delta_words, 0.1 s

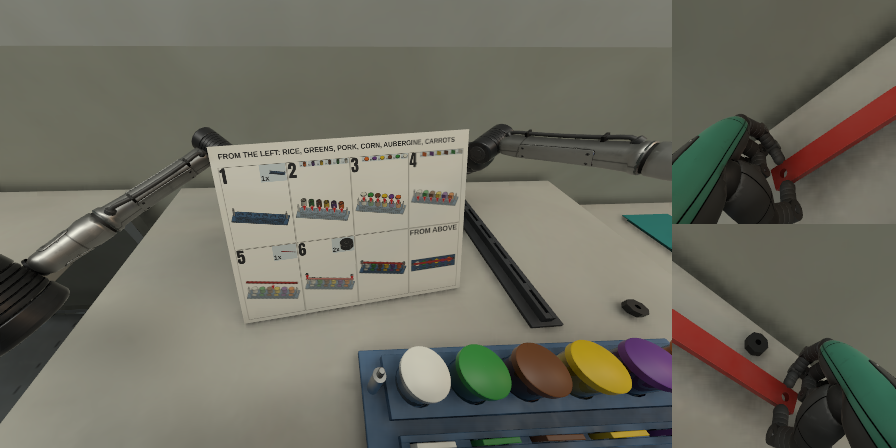R 282 385 526, 0 100 0, -6 0 100, 10, tips 17 29 106, 18 63 108, 6 44 67, -10 40 60, -21 40 54. L -211 385 500, 0 100 0, 5 0 -100, 10, tips 18 -29 107, 18 -63 109, 6 -44 66, -10 -40 59, -21 -40 53. Base. Head -2 34. Camera 412, 0 69 72, 100 -1 0

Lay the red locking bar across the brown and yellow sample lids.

R right 0 tipaway 0 close 10t500504497i501492497m500500497r500501497l500501498 L right 0 tipaway 0 close 10t500497498i501508496m500500497r500499498l500499499 B500500500 E501499
